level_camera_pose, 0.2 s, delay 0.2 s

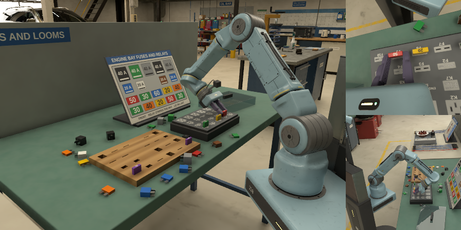R 199 360 1089, 61 62 -49, -63 1 -78, 28. Base. Camera 429, 0 33 95, 100 0 0
R550590522561562451437501422028 B500500500

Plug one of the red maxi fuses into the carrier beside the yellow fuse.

R550593522561562451437500422019
